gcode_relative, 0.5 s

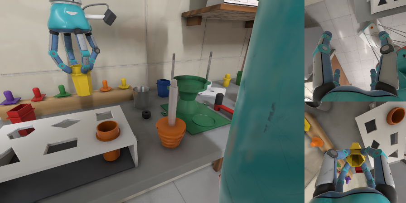R 471 -265 172, 0 1 -100, 18 98 1, 34, tips 0 -23 123, 25 0 123, 0 24 123, -23 0 123. L 395 139 328, 0 0 -100, 0 -100 0, 126, tips 0 73 123, 73 0 123, 0 -73 123, -73 0 123. Base. Head -56 25. Camera 128 -77 242, 50 -75 -43, -83 -56 0

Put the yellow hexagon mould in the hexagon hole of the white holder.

T1 G91 G1 X2.9 Y109.0 Z-0.6 A0.7 B-0.3 C-4.9 S19.4
T2 G91 G1 X0.3 Y0.0 Z-0.1
